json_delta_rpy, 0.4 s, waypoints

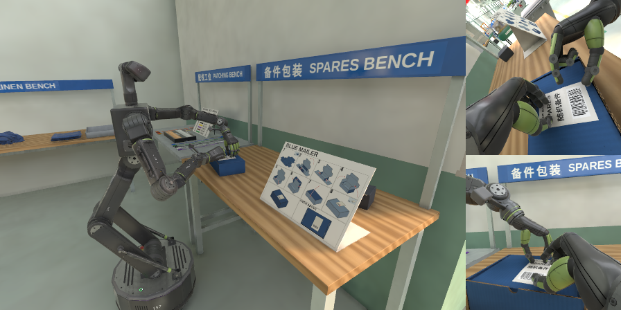R 479 -45 115, 48 72 -50, 81 -14 58, 19, tips 17 22 124, 15 68 126, 6 44 74, -10 40 66, -22 39 60. L 556 -12 95, 1 -5 -100, -23 97 -5, 24, tips 14 -28 124, 21 -67 125, 4 -67 126, -12 -68 122, -27 -70 110. Base. Camera 114 -1333 543, 31 90 -31, 94 -34 -3

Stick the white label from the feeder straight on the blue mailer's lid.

{"right": {"position": {"x": -2.9, "y": -5.5, "z": 4.7}, "rotation": {"roll": -0.1, "pitch": 0.1, "yaw": 0.0}, "grip": 0.16, "thumb": {"thumb_x": -1.7, "thumb_y": 3.8, "thumb_z": 0.3}, "index": {"index_x": -0.1, "index_y": -0.2, "index_z": 0.0}, "middle": {"middle_x": 0.0, "middle_y": 0.1, "middle_z": 0.2}, "ring": {"ring_x": -0.1, "ring_y": 0.2, "ring_z": -0.4}, "little": {"little_x": 0.2, "little_y": 0.0, "little_z": 0.1}}, "left": {"position": {"x": 0.7, "y": 2.3, "z": -9.3}, "rotation": {"roll": -0.2, "pitch": 0.0, "yaw": -0.2}, "grip": 0.32, "thumb": {"thumb_x": -4.0, "thumb_y": 7.2, "thumb_z": 1.0}, "index": {"index_x": 0.0, "index_y": -0.2, "index_z": 0.0}, "middle": {"middle_x": 0.0, "middle_y": 0.2, "middle_z": -0.4}, "little": {"little_x": 0.1, "little_y": 0.1, "little_z": 0.0}}, "base": {"forward": 0.1, "left": 0.1, "turn_left": 0.0}}
